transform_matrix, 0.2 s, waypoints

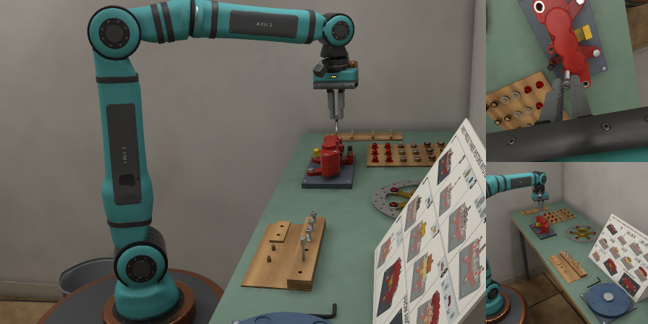R 607 188 158, 0 -1 -100, -96 29 0, 12. Camera 550 -1178 505, -15 94 -32, 99 12 -9
matrix: -0.293 -0.956 -0.002 0.607 -0.956 0.293 -0.008 0.188 0.008 0.000 -1.000 0.158; gripper: 0.012

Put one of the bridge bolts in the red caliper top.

matrix: -0.260 -0.966 0.002 0.611 -0.966 0.260 -0.002 0.213 0.001 -0.002 -1.000 0.141; gripper: 0.000
